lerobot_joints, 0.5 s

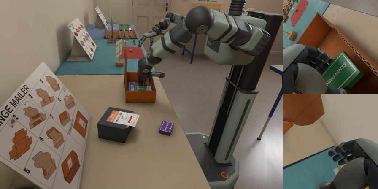R joints 150 100 39 129 48 9 -85, 450 -311 976, 28 13 -95, 88 37 30, 70, tips 12 -2 104, 18 80 105, 3 81 105, -11 81 103. L joints 112 18 29 91 -4 -27 -93, 490 55 848, 1 0 -100, 3 100 0, 47, tips 13 -10 104, 18 -69 105, 3 -69 105, -10 -69 102. Torso joints 719. Base. Camera 608 929 1318, -10 -86 -50, -99 10 4
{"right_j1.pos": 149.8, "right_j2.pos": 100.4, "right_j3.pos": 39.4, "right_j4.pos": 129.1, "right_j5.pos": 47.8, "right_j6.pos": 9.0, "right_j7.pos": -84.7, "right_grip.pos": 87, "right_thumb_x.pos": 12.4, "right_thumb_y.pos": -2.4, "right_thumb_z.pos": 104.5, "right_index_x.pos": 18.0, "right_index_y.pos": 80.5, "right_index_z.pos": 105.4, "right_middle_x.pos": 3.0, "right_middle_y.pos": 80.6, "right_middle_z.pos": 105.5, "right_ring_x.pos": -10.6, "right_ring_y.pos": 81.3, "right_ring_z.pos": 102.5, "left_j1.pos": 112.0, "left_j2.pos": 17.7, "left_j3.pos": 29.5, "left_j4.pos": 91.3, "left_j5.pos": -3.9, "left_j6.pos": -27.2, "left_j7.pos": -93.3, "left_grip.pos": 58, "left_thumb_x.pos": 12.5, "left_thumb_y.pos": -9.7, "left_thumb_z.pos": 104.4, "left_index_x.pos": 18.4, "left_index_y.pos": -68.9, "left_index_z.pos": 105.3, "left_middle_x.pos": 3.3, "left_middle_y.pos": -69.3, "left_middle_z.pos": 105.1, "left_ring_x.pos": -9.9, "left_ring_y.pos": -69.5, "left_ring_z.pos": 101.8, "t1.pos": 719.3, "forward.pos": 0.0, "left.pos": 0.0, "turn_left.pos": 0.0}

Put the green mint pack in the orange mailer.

{"right_j1.pos": 149.9, "right_j2.pos": 100.4, "right_j3.pos": 39.7, "right_j4.pos": 129.1, "right_j5.pos": 48.1, "right_j6.pos": 8.9, "right_j7.pos": -84.6, "right_grip.pos": 87, "right_thumb_x.pos": 12.5, "right_thumb_y.pos": -2.4, "right_thumb_z.pos": 104.5, "right_index_x.pos": 18.0, "right_index_y.pos": 80.6, "right_index_z.pos": 105.4, "right_middle_x.pos": 3.1, "right_middle_y.pos": 80.8, "right_middle_z.pos": 105.5, "right_ring_x.pos": -10.6, "right_ring_y.pos": 81.5, "right_ring_z.pos": 102.5, "left_j1.pos": 107.2, "left_j2.pos": 17.3, "left_j3.pos": 29.9, "left_j4.pos": 88.6, "left_j5.pos": -3.9, "left_j6.pos": -25.6, "left_j7.pos": -95.8, "left_grip.pos": 60, "left_thumb_x.pos": 12.5, "left_thumb_y.pos": -8.4, "left_thumb_z.pos": 104.5, "left_index_x.pos": 18.2, "left_index_y.pos": -70.2, "left_index_z.pos": 105.4, "left_middle_x.pos": 3.3, "left_middle_y.pos": -70.5, "left_middle_z.pos": 105.1, "left_ring_x.pos": -9.9, "left_ring_y.pos": -70.6, "left_ring_z.pos": 101.8, "t1.pos": 718.2, "forward.pos": 0.0, "left.pos": 0.1, "turn_left.pos": 0.0}
